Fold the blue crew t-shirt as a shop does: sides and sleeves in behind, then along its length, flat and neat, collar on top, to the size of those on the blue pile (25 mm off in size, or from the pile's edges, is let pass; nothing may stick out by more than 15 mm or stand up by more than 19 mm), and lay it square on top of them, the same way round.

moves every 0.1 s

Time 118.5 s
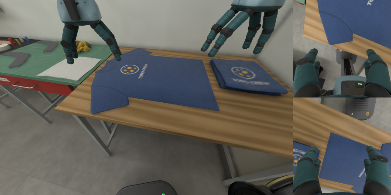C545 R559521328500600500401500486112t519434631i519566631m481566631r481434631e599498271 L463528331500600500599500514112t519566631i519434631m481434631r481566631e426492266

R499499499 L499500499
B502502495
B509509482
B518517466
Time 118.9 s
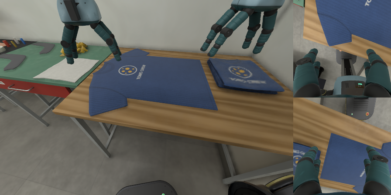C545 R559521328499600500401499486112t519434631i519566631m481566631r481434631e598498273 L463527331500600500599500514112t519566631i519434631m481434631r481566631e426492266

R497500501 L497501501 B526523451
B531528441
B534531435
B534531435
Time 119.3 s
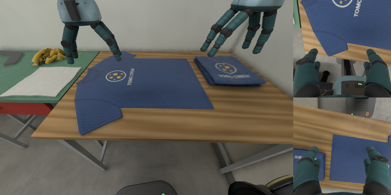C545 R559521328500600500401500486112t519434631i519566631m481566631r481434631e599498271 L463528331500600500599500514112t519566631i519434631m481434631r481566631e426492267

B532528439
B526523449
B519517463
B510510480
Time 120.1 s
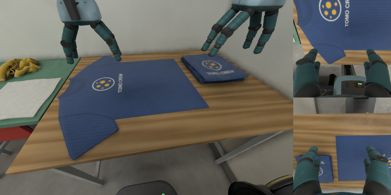C545 R559521328500600500401500486112t519434631i519566631m481566631r481434631e599498271 L463528331500600500599500514112t519566631i519434631m481434631r481566631e426492267

hold
hold
hold
hold
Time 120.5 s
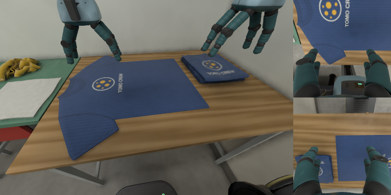C545 R559521328500600500401500486112t519434631i519566631m481566631r481434631e599498271 L463528331500600500599500514112t519566631i519434631m481434631r481566631e426492267

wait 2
R499498499 L499498499
R499494499e499495501 L499495499e500496501
R499489498e500489501 L500489498e500490501
R499482498e500482501 L500482498e500482501
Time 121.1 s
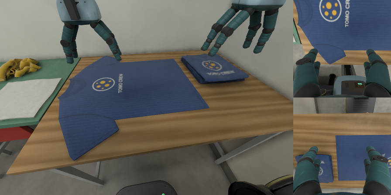C545 R559521328500600500401500486112t519434631i519566631m481566631r481434631e598498271 L463527331500600500599500514112t519566631i519434631m481434631r481566631e426492266

R500476499e500476501 L499476498e501477501
R500469499e498472501 L499469499e502474501
R500465499e496470501 L499466499e503472502
R499466499e497470501 L500467499e503472502
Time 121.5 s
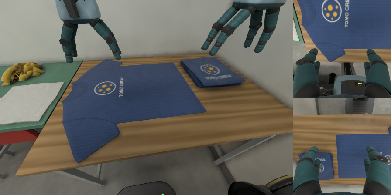C545 R559520328500600500401500486112t519434631i519566631m481566631r481434631e598498271 L463526331500600500599500514112t519566631i519434631m481434631r481566631e427492267

R499469499e498471501 L500469499e502472502
R499471499e499471501 L500471499e501472501
R499471499e499471501 L499471499e500472501
R499472498e500472501 L499472499e500472501
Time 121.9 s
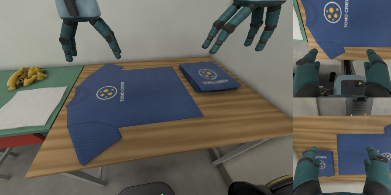C545 R559520328500600500401500486112t519434631i519566631m481566631r481434631e598498271 L463526331500600500599500514112t519566631i519434631m481434631r481566631e427492267

R499471498e500472501 L499471499e500472501
R499470498e499471501 L499471498e500472501
R499471499e499471501 L499472498e500472501
R499471499e499471501 L499472498e500472501
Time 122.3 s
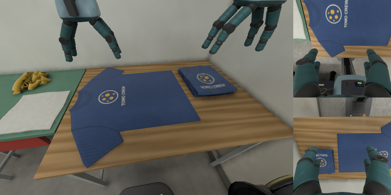C545 R559519328500600500401500486112t519434631i519566631m481566631r481434631e598498271 L463526331500600500599500514112t519566631i519434631m481434631r481566631e427492267

R499472499e500472501 L499471499e501472501
R500472499e500472501 L500471499e501472501
R500471499e499471501 L500470499e501472502
R500470498e499471501 L500471499e501472501
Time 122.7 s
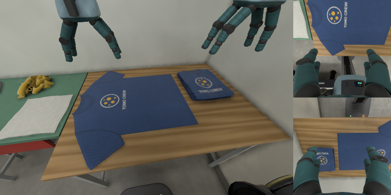C545 R559520328500600500401500486112t519434631i519566631m481566631r481434631e598498271 L463526331500600500599500514112t519566631i519434631m481434631r481566631e427492267

R499471498e499471501 L499472499e500472501
R499471498e499471501 L499471498e500472501
R499471499e499472501 L499471498e500472501
R499474499e500473501 L499474498e499473501
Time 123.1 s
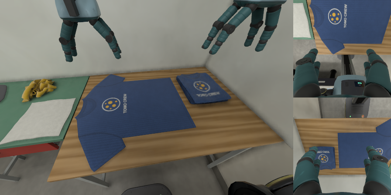C545 R559520328500600500401500486112t519434631i519566631m481566631r481434631e598498271 L463526331500600500599500514112t519566631i519434631m481434631r481566631e427492266

R499479499e502475501 L499479499e498474501
R499486499e502482501 L499486499e498481501
hold
R500496498
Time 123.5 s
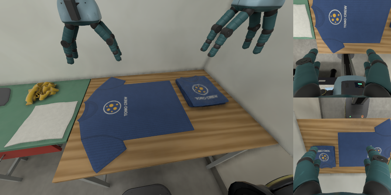C545 R559521328500600500401500486112t519434631i519566631m481566631r481434631e599498271 L463528331500600500599500514112t519566631i519434631m481434631r481566631e426492266

hold
hold
hold
R499506502500496500500t500509500i500491500m500491500r500509500e502505506 L493505498500496500500t500490500i500510500m500510500r500490500
R499514506500492500500t500512500i500488500m500488500r500512500e506511512 L486512499500492500500t500488500i500512500m500512500r500488500e487503499
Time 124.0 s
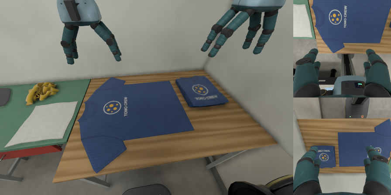C545 R559522328500600500401500485111t519437631i519564631m481564631r481436631e599499271 L463528331500600500599500515111t519563631i519436631m481436631r481564631e426492266

R499522510500488500500t500511500i500489500m500489500r500511500e509517517 L479518500500488500500t500489500i500511500m500511500r500489500e479507500
R498526512500485500500t500511499i500490499m500490499r500510499e510520518 L475522501500486500500t500489500i500511500m500511500r500489500e476508500
R499529513500484500500t500511500i500489500m500489500r500511500 L473525500500484500500t500489500i500511500m500511500r500489500e472512500
R499532513500483500500t500511500i500489500m500489500r500511500 L472527500500483500500t500489500i500511500m500511500r500489500e472512499
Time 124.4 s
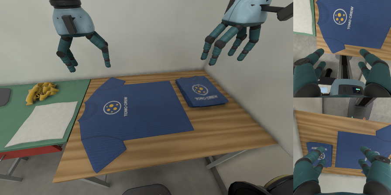C545 R559530332500600499404500471081t519453631i519549631m481549631r481451631e602504276 L456535331500600500596500529080t519547631i519451632m481451632r481549631e418494266

R499534513501481500500t500505500i500489500m500489500r500511500 L470529499500481500500t500491500i500511500m500511500r500489500e472514499
R499537514501480500500t500505500i500496500m500496500r500504500 L469531500500480500500t500496500i500504500m500504500r500496500e471516499
R499539514501479500500t500504500i500496500m500496500r500504500 L469534500500479500500t500497500i500504500m500504500r500496500e471519500
R499541515500478500500t500504500i500495500m500495500r500505500 L468537500500478500500t500497500i500504500m500504500r500496500e470521500
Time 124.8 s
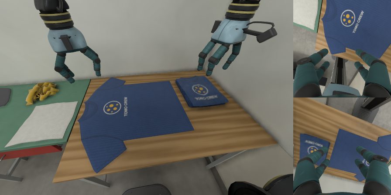C545 R559540336500600500411500454066t519459631i519541631m481541631r481459631e604509280 L447543332500600500589500546065t519540631i519459632m481459632r481541631e409499265

R500543515500477500500t500511499i500483498m500483498r500517498 L468539500500477500500t500491499i500514499m500514499r500486499e473520499
R499545515500476500500t500504500i500495500m500495500r500505500 L469540500500476500500t500497499i500505499m500505499r500495499e473522499
R500547514501475500500t500498500i500503500m500503500r500497500 L470542499500475500500t500502500i500498500m500498500r500502500e473526500
R500548514501474500500 L470544499500475501500e473529501
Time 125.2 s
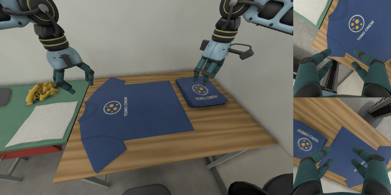C545 R559556342500600499428500430052t519465631i519533631m481533631r481467631e605514283 L437558332501600500572500570053t519535631i519466631m481466631r481534631e400506265

R500549513501474501500 L471545499500474501500e477527500
R499549513501474501500 L473546500500474500500i500498500m500498500r500502500e479527499
R499550512501474500500t500499500e502523513 L474547499500474500500e481527499
R500550511501474500500e502524514 L476547499500474500500e482529500
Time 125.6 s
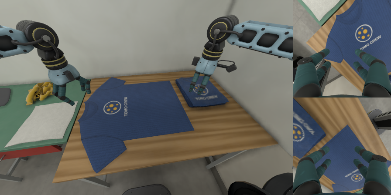C545 R559572347500600499451500413059t519462631i519538631m481538631r481462631e606520287 L428572333500600500549500587059t519538631i519462631m481462631r481538631e393515264

R500550509501474500500 L478547498500474500500e483529500
R500550508501474500500 L480547498500474500500e486527500
R499549507501474500500 L482547498501475500500e487527500
R499548506500475500500 L484547497501476501500e489526500
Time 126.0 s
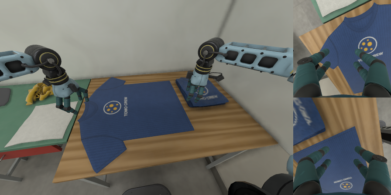C545 R558588350500600500478500402060t519462631i519538631m481538631r481462631e606526290 L421588333501600500522500597059t519538631i519462631m481462631r481538631e387524264

R499547505500479500500 L486546497501479501500e492522501
R500546504501483500500 L488545497500482500500
R500545504501487501500e498522509 L490543497500486500500e495522504
R500543503501490501500e498522509 L491542497500489500500e495523503
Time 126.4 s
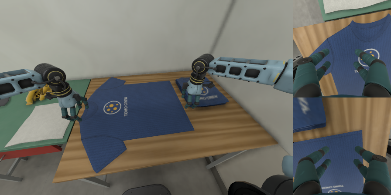C545 R558603352500600500499500400060t519462631i519538631m481538631r481462631e605531293 L417602332500600500501500600060t519538631i519462631m481462631r481538631e385530264

R500540502501492500500 L492541498501492500500e497521504
R500538501501493500500 L493539498501493500500
R499535501501494500500 L494537498501493500500
R500533501500494500500 L495535498500494500500
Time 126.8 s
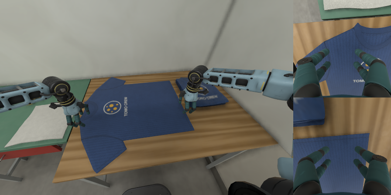C545 R558615353500600500508500400060t519462631i519538631m481538631r481462631e604537296 L415615332500600500492500600060t519538631i519462631m481462631r481538631e384536265

R500531500500494500500 L496532498500494500500
R500527500500495500500 L497528498500495500500
R500519500 L498519498
R500510499501498500500
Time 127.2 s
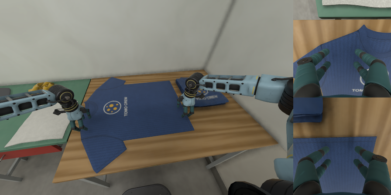C545 R558624353500600499513499401060t519462631i519538631m481538631r481462631e603540298 L413625331500600499487501599060t519538631i519462631m481462631r481538631e385540267

hold
hold
hold
hold
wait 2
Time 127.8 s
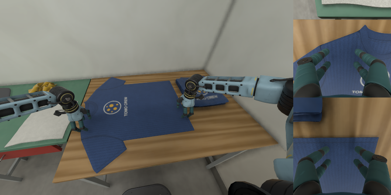C545 R558626353500600500514500401060t519462631i519538631m481538631r481462631e603541298 L413626331500600500486500599060t519538631i519462631m481462631r481538631e384540267

R501498499
hold
L501499498
R500499498
hold
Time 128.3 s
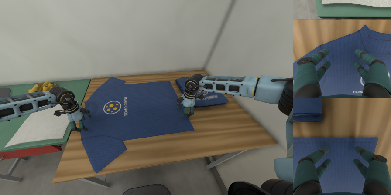C545 R558625353500600500514500401060t519462631i519538631m481538631r481462631e603541298 L413625331500600500486500599060t519538631i519462631m481462631r481538631e384540267

L500499499
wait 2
R501503499 L500503499
R501507499 L500507499
R501511499 L500510499
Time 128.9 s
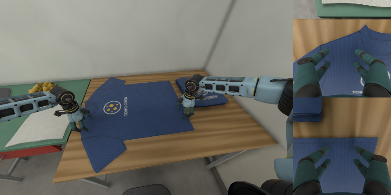C545 R558626353500600500514500401060t519462631i519538631m481538631r481462631e603541298 L413626331500600500486500599060t519538631i519462631m481462631r481538631e385541267

R501513499500500501500 L500512499
R501513499 L500512499501499501500
R501512499 L500511499
R501508499 L500508499
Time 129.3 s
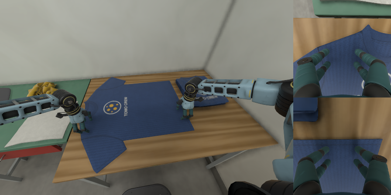C545 R558630353499600500514500401060t519462631i519538631m481538631r481462631e602543299 L413630331500600500486500599060t519538631i519462631m481462631r481538631e385542268

hold
hold
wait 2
L500500499
R500501499 L500501499
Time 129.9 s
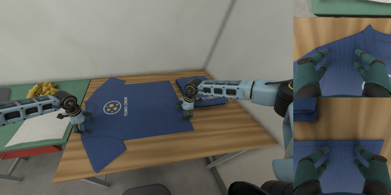C545 R559632353499600500514500401060t519462631i519538631m481538631r481462631e602543299 L413631331500600500485500599060t519538631i519462631m481462631r481538631e385542268

R500502499 L500502499
R500503499 L500503499
R500503499 L500504499
R500503499 L500504499
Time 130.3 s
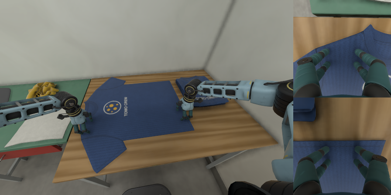C545 R559633353499600500514500401060t519462631i519538631m481538631r481462631e602544299 L413633331500600500485500599060t519538631i519462631m481462631r481538631e385543268

R500503499 L501503499
R500503499 L501503499
R500503499 L500503499
R500503499 L500503499
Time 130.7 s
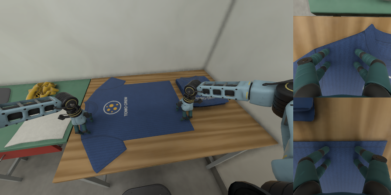C545 R559634353499600500514500401060t519462631i519538631m481538631r481462631e602544299 L413634331500600500485500599060t519538631i519462631m481462631r481538631e385543269

R500503499 L500503499
R500503499 L500503499
L500503499
hold
